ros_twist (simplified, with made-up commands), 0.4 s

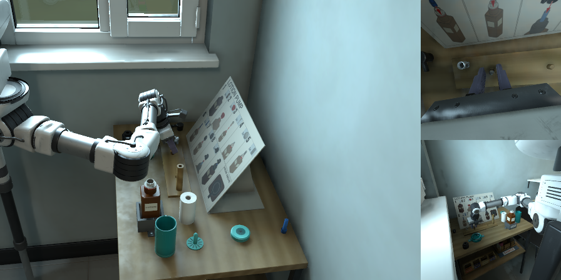R 703 238 39, 37 7 -93, 21 -98 1, 25. Base. Camera 630 -1057 1034, 13 80 -59, 99 -10 8

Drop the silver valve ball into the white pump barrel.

twist: {linear: {x: 0.000, y: 0.000, z: 0.000}, angular: {x: 0.00, y: 0.00, z: 0.00}}
gripper: {position: 0.008}
cmd_vel: {linear: {x: 0.000, y: 0.000}, angular: {z: 0.000}}
